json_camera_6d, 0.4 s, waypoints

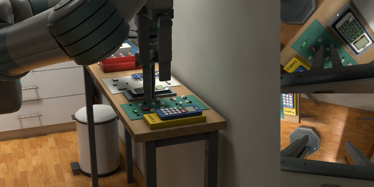R 32 -61 1056, 3 94 34, 30 32 -90, 128. L 31 10 1528, 3 94 34, 33 -33 89, 20. Camera 555, -3 -94 -34
{"right": {"position": [0.032, -0.061, 1.056], "rotation": [0.954, -0.128, 0.272, 0.299, 0.315, -0.901], "gripper": 0.128}, "left": {"position": [0.031, 0.010, 1.528], "rotation": [-0.944, -0.083, 0.319, 0.328, -0.329, 0.885], "gripper": 0.020}}

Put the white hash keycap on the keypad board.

{"right": {"position": [0.031, -0.061, 1.057], "rotation": [0.955, -0.127, 0.269, 0.296, 0.316, -0.901], "gripper": 0.128}, "left": {"position": [0.032, 0.022, 1.531], "rotation": [-0.946, -0.077, 0.315, 0.322, -0.329, 0.888], "gripper": 0.020}}
